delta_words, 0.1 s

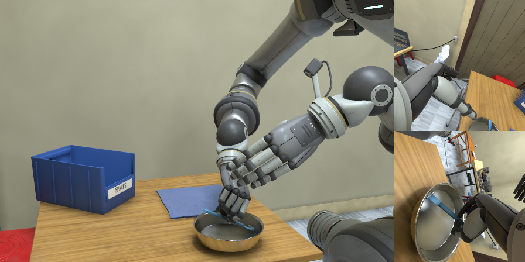R 60 350 757, -44 87 -24, 46 -1 -89, 1, tips 15 28 91, 16 47 91, 5 38 53, -8 36 47, -18 35 42. L 86 166 594, -57 59 57, 62 -15 77, 81, tips 13 10 103, 18 -89 104, 3 -89 105, -11 -90 102, -24 -88 86. Camera 952, 0 20 98, 100 0 0

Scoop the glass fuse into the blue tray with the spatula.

R right 2 up 5 away 1 tipaway 1 close 1t500506497i501494497m500500501r500499500l500500500 L right 0
